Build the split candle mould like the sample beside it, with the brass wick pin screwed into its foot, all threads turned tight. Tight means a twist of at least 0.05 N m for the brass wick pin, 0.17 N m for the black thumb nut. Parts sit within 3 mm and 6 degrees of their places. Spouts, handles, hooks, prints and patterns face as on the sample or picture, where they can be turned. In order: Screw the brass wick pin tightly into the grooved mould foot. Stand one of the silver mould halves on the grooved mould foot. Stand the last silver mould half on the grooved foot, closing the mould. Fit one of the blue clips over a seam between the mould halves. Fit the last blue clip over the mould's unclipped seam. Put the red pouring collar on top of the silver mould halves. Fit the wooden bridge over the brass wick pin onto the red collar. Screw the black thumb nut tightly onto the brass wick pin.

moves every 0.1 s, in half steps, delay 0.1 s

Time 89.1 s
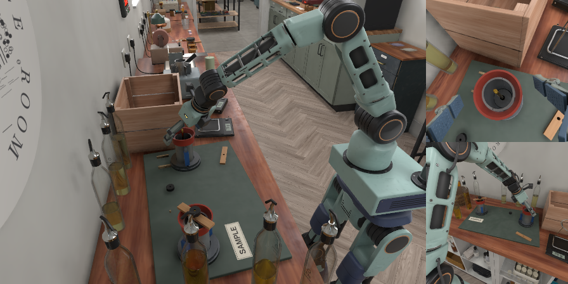C534 R471636476458581540570501571133e576538442

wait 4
R503492497
R509478492
R521464485500498500500
R535452482501494501500
R555468493503482503500
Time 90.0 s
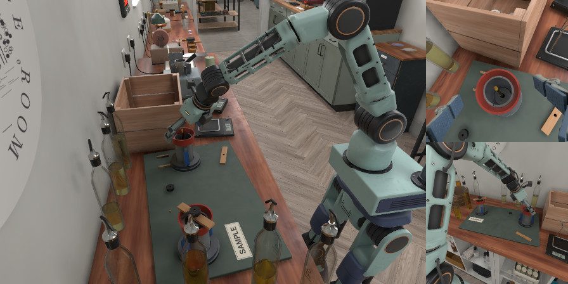C534 R474630474457581540569501572133e583534443

R581508513503466506500
R595546527503458506500
R595566530503456506500
R573564520501464504500
R545542509500478503500
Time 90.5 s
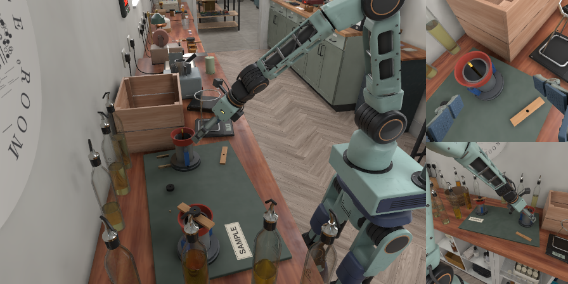C534 R496638478442577525542502591133e601527448

R527528502500488500500e497502475
R523524503500490500500e489506458
R521520504501490501500e487506456
R521516507501492501500e490504470
R518514510501492501500
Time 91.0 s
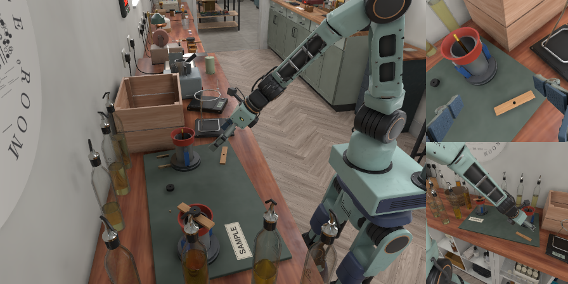C534 R504645479438576517530503595133e599528439

R520518509500492500500
R528526509501488501500
R541538513500482503500
R541536513500480503500
R531528511500486503500
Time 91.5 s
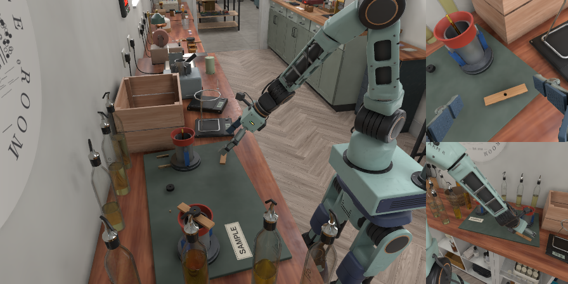C534 R512652481435575509518504598133e593530437

R518516504501492501500
R507506501500496500500
hold
hold
R499502499
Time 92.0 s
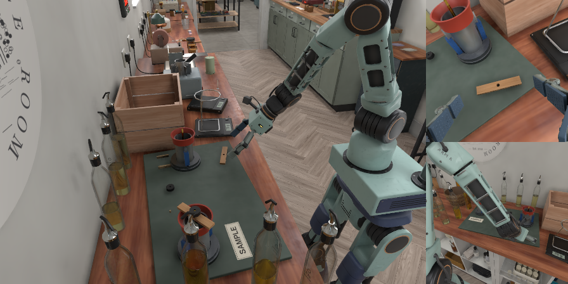C534 R515655483433574506512504599133e590531437

R490512499501502501500
R482522501503502506500
R473532501504500507500
R470538504504500507500
R475532503
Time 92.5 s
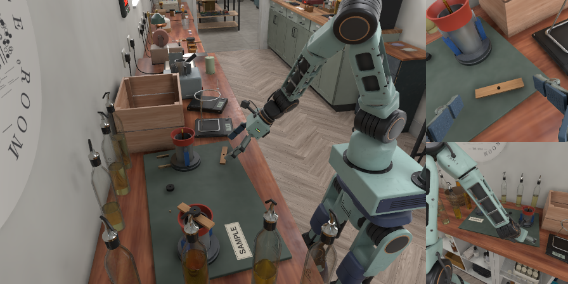C534 R510660483430571508513502599133e576540430

R483520503
R492510503
hold
hold
hold
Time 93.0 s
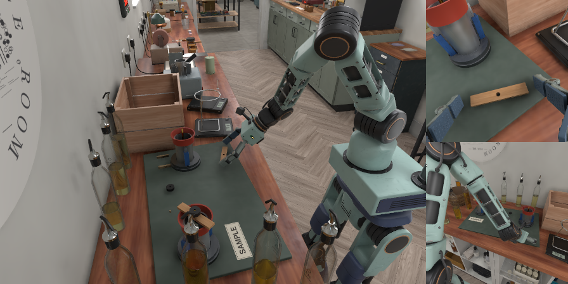C534 R507664483430571508513501599133e572543429

R501500499501500501460
R500500500501500501460
R500500500500500500460
R500500500500500500460
R500500500500502500460
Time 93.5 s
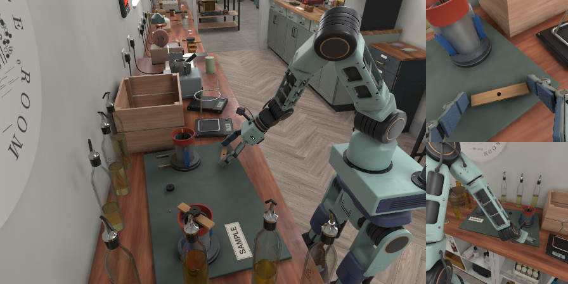C534 R507663483429570508513501599107e572543429

R497504503500502500490
R497504503500500500490
R499504501501500499490
R499496501
R499480501500502500500
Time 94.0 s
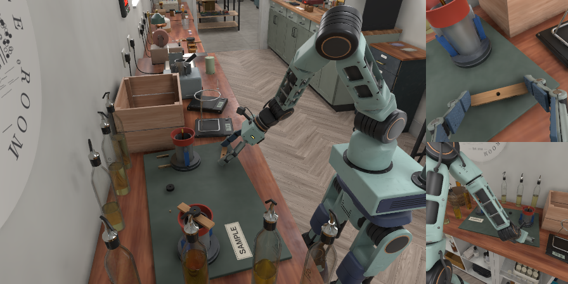C534 R507663483429570509513501599106e573543429

R492454500499508501500
R480428497501518501500
R465408493501532501500
R455398491500542500500
R448394490500550500500
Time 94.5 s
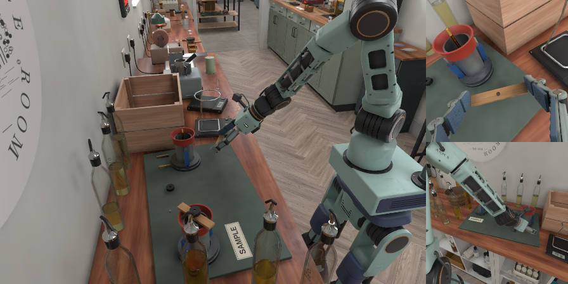C534 R500644482433570523534502594106e595531430

R445396490500554500500
R438412486500558500500
R432438486501562501500
R429462486501564501500
R432478486501562501500e398582423
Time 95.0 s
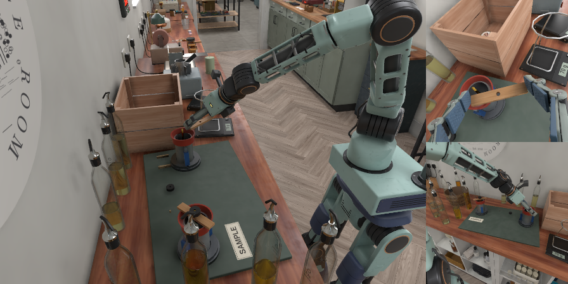C534 R484623479456571555579502561106e590537416

R442492490501556501500
R453504496500546500500
R466512506500534500500
R479516515500520500500
R491514514501510501500
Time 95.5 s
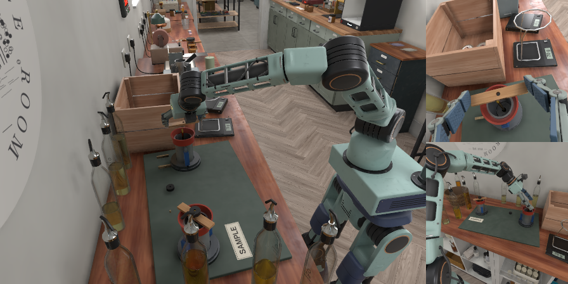C534 R472623479481571568596501527106e568556409

hold
R499500501
hold
hold
hold
R500502489499500499500
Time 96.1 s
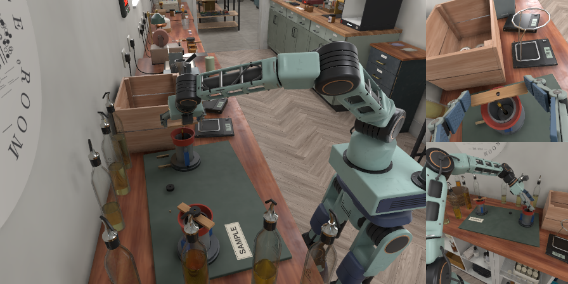C534 R472624480481570568597501525106e567557409

R499506479
R497512480
R499518490
R500522497
R500524500
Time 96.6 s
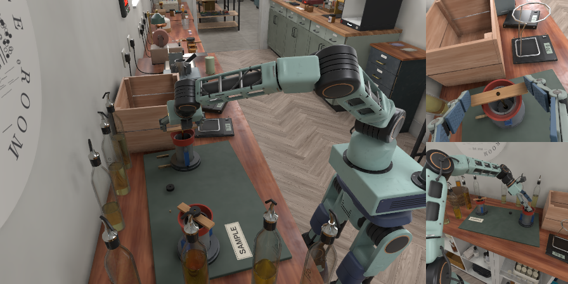C534 R471627477482571568597501525106e566559408

R500522500
R500518500
R500510500
hold
hold
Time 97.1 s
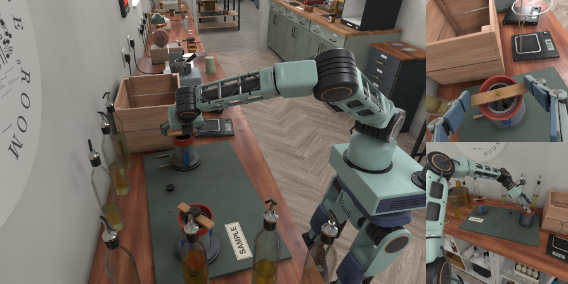C534 R471631477482571568597501525106e565560407

R500502500499500499521
hold
R500502500
hold
hold
hold
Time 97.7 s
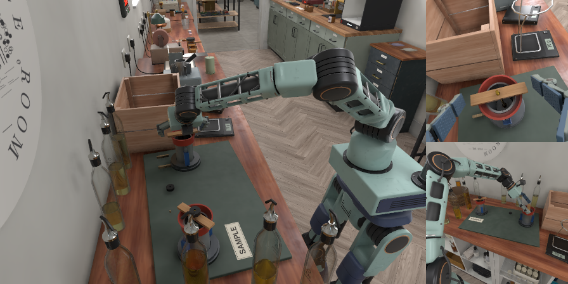C534 R471631477482571568597501525127e565560407

R500492494
R503480486
R503474466494502500500
R500478441482504496500
R489504424466510491500e479502530
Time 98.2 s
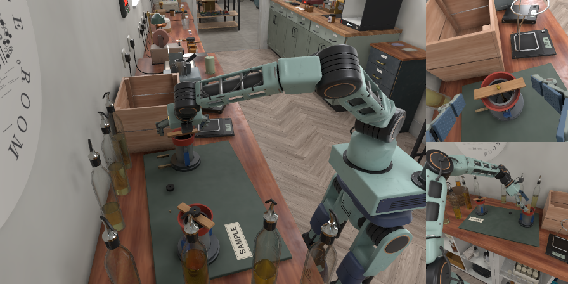C534 R472627469484575564597501524127e567557409

R476542414449516488500e449522551
R468570414439516487500e436536566
R466576418436516490500
R472566426443516494500
R476554436451514496500
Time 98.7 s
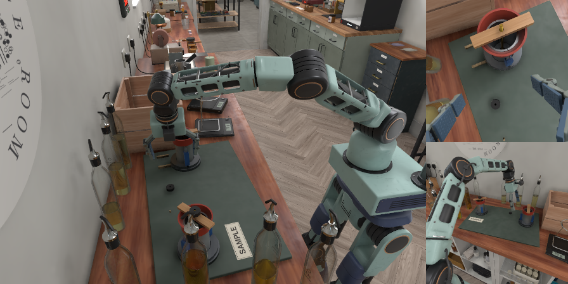C534 R463643445498598517600500508127e552566424

R480542452462510498500
R486530469472506500500
R492518480483504500500
R497508492
hold
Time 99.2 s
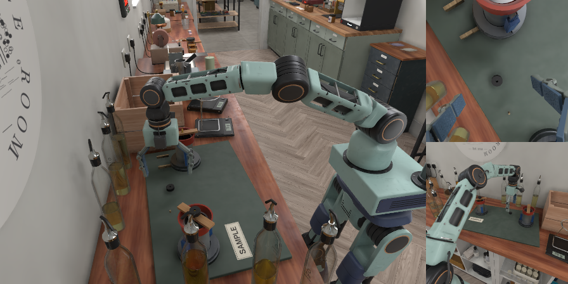C534 R461648439500600500600500504127e547571430

hold
hold
R500514500499500501460
R500528500499500501460
R500542500500500500460
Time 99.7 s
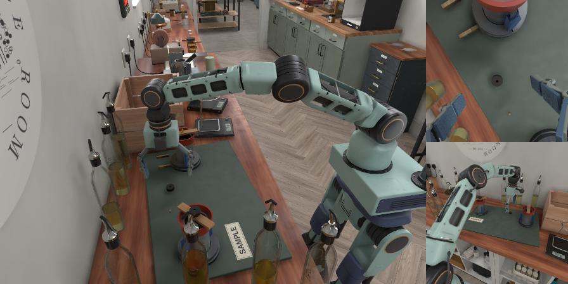C534 R461651439499600499600501503116e547571430

R500548500500498500460
R500542500500500500460
R500528500500500500464
R500514500
hold
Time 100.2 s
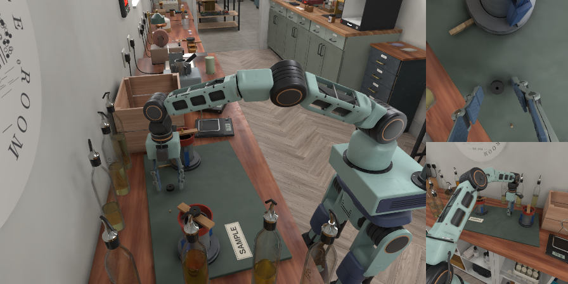C534 R461660439499600500600501504052e546573430

R500500500
hold
R500500500500500500460
R500500500500500500460
R500500500500500500460
R500500500500500500465
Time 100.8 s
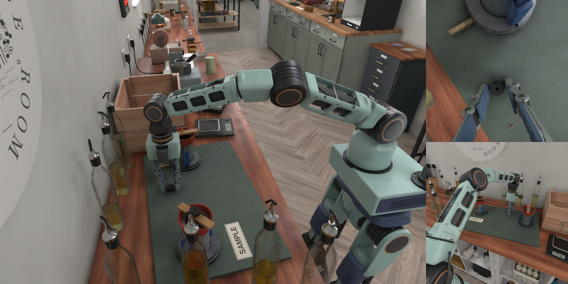C534 R461660439499600500600501504026e546573430

hold
hold
R500498500
R501486501
R501468504501498501500
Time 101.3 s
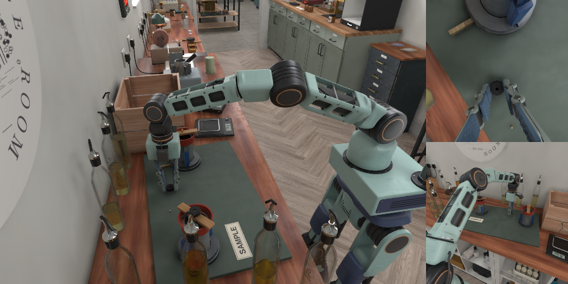C534 R461659439499600500600501504025e546573430

R506444517501490501500e513476501
R511426531500480500500
R518414547500468500500
R521408561500460500500
R524404567500458500500
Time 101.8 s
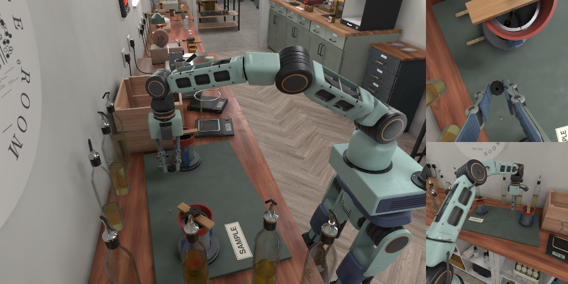C534 R464639448498600500596502526025e551563435

R525406568501456499500
R528424571501452499500
R528442574501452499500
R524462569500456500500
R520478557500462500500e510488524
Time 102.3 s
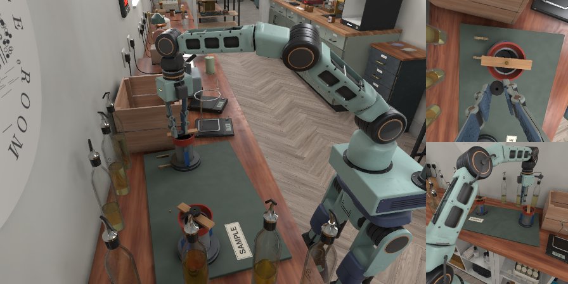C534 R472621467498600500577501564025e557554446

R514496540501472499500e504494513
R510506524501482499500e501496507
R504508513
hold
hold
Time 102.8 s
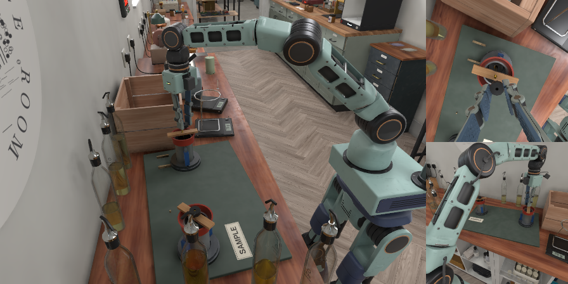C534 R474621474499600500566501575025e558553448

hold
R496504504500492500500
R489508508500484500500
R486512511500480500500
R487512513500480500500
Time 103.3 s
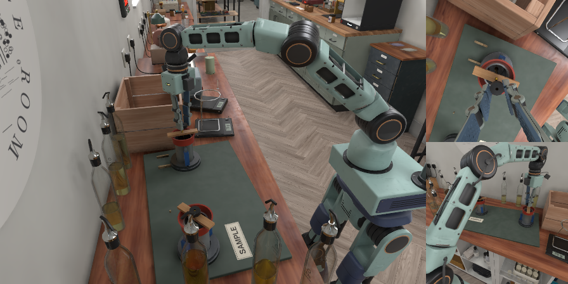C534 R472623475499600500557500582025e556555450

R493514507500484500500
R497516503500490500500
R500516500500494500500
R501514499500494500500
hold
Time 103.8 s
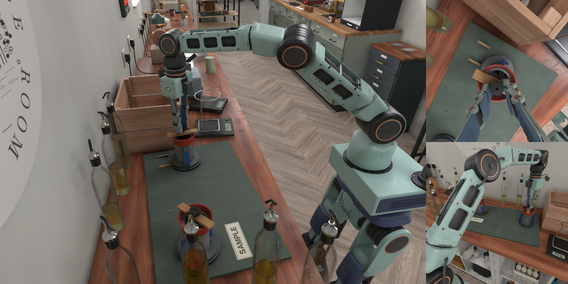C534 R471626476499600500550500586025e555556451

hold
R499504499500528500500
R499504499500558500500
R499504499500582500500
R500504500500600500500
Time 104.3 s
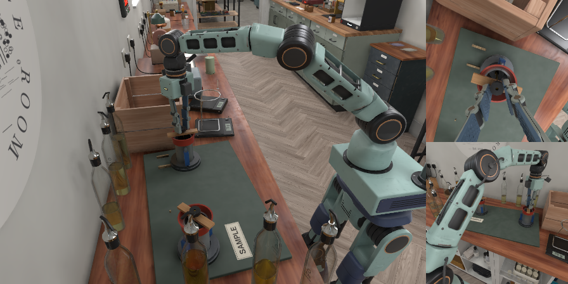C534 R471626476499600500578500563025e554557450

R499504499500608500500e494508480
R499504499500610500500
R499504499500610500500
R500504500500610500500
R499504499500610500500e494510480
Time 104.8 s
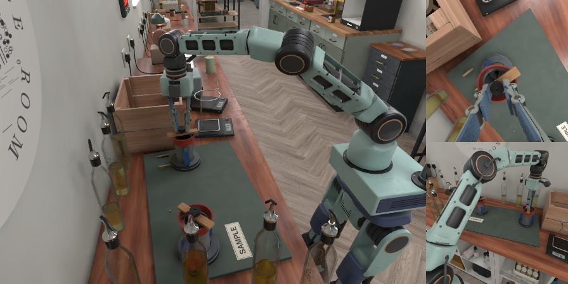C534 R471626476499600500595501468025e553559446

R499504499500612500500
R499504499500610500500
R499504499500608500500
R499504499500610500500e494512480
R499504499500610500500
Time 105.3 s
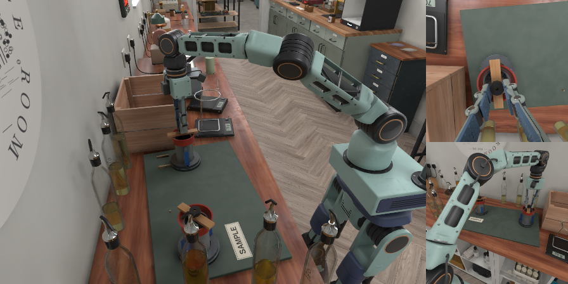C534 R471626476499600499522500403025e551561442

R500504497501610499500
R499504499500610500500
R499504499500610500500e493514482
R499504499501612499500
R500504497501610499500
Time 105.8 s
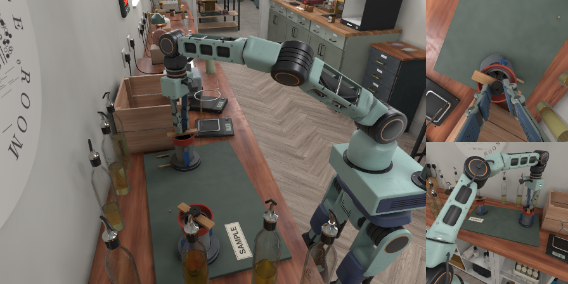C534 R471626476498600500428499430025e550564438

R499504499500610500500
R499504499500610500500
R499504499500608500500e490518487
R499504499500610500500
R499504499500610500500
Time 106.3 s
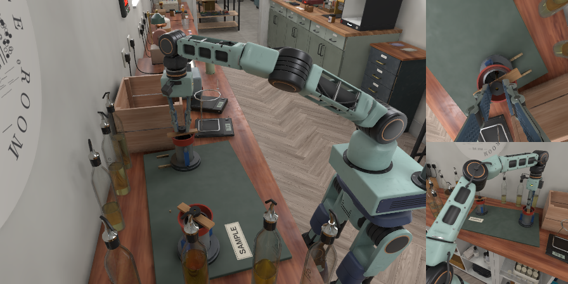C534 R471626476498600500403498524025e548568435

R500502500500610500500
R499502499500610500500e492518489
R499502499500610500500
R499502499500608500500
R500502500500610500500
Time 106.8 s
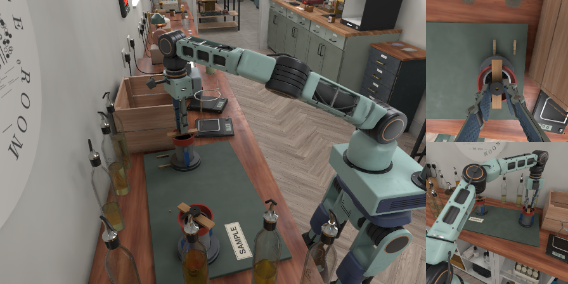C534 R471626476498600500469499595025e546571433

R500502500500608500500e493516493
R500502500500594500500
R499502499500578500500
R500502500500546500500
hold
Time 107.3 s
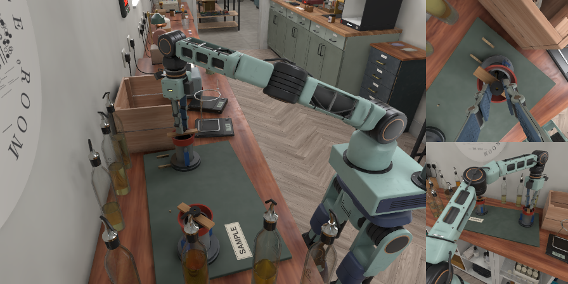C534 R471626476498600500544500590025e545574432

hold
hold
R500502500500500500512
hold
hold
hold
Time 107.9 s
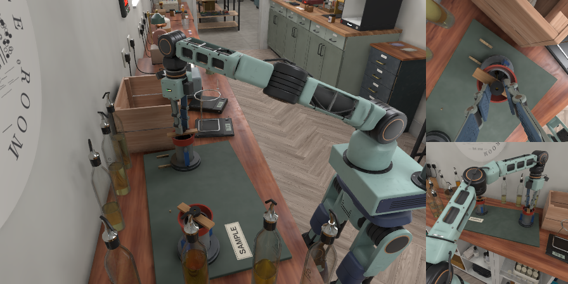C534 R471626476498600500545500589038e545574432

R500500500500484500500
R500500500500456500500
R500500500500428500500e501494501
R500498500500404500500
R500500500500392500500
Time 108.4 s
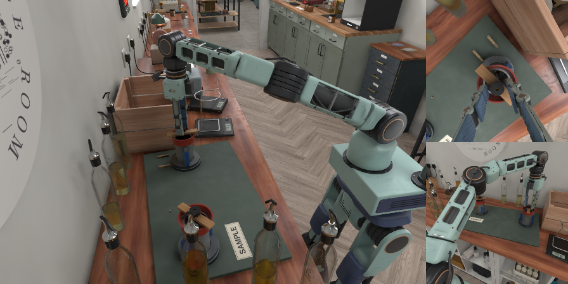C534 R471626476498600500507500600038e546572432

R500500500500388500500e504488507
R500500500500388500500
R499500499500386500500
R500498500500386500500e506488509
R500500500500388500500
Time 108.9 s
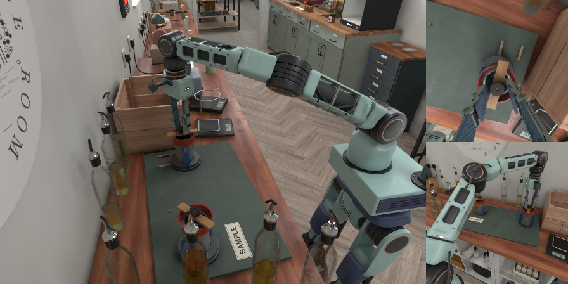C534 R471626476498600500417498556038e548569434

R500500500500386500500
R501500501500384500500
R501500501500386500500e503490508
R500500500500386500500
R499500499500388500500
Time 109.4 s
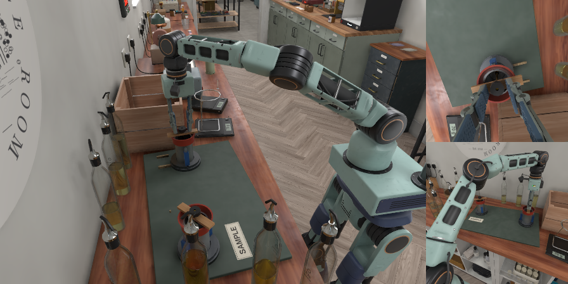C534 R471626476498600500411498454038e549565437

R500498500500386500500
R501498501500386500500
R500500500500384500500e504492510
R499500499500388500500
R499500499500386500500
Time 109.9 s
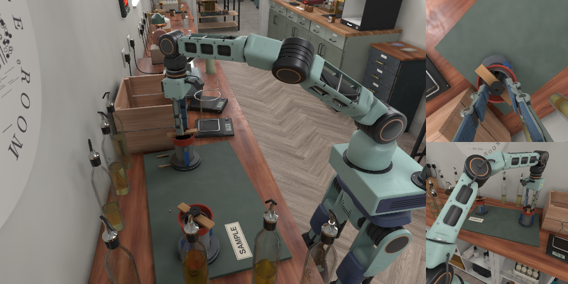C534 R471626476499600500498500400038e551562441

R500498500500388500500
R501498501500388500500
R500500500500386500500e506492509
R500500500501388501500
R500500500500386500500
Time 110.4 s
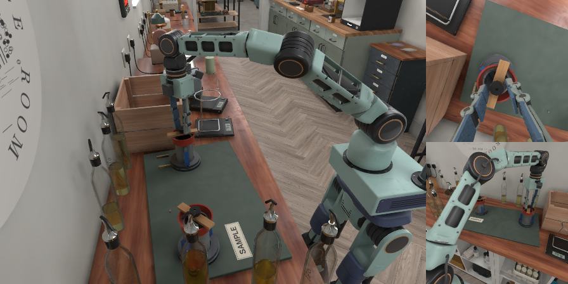C534 R471626476499600500586501449038e553559444

R500498500500386500500
R499498501500394500500
R501500499500408500500
R500500500500436500500e503498503
R500500500500470500500
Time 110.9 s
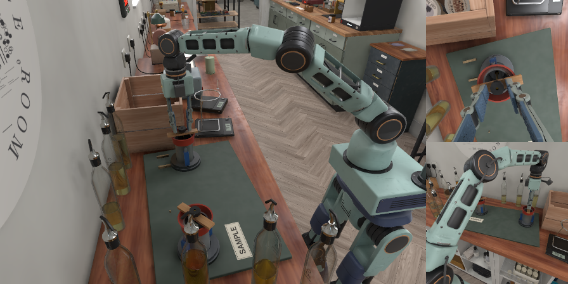C534 R471626476499600500591501540038e554557448

hold
hold
hold
R500498500500500500462
hold
R500500500
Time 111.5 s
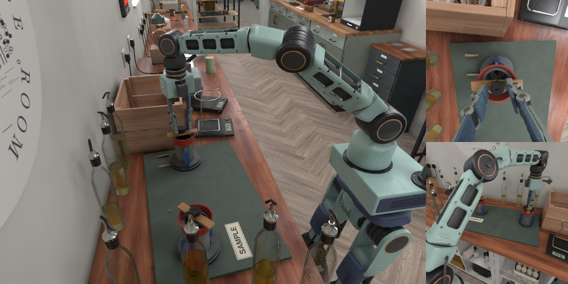C534 R471626476499600500588500547033e554557448

hold
hold
hold
R500500500500516500500
R500502500500542500500
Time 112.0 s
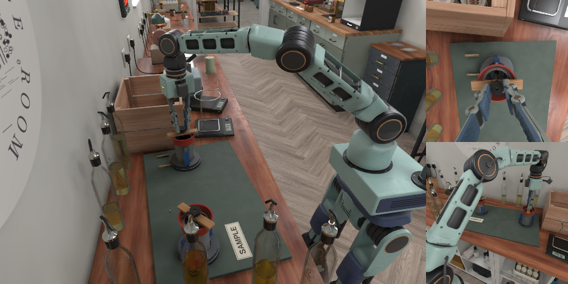C534 R471626476499600500589501546026e554557448

R500502500500568500500
R500502500500592500500
R500502500500606500500
R500502500500610500500e493512482
R500502500500612500500
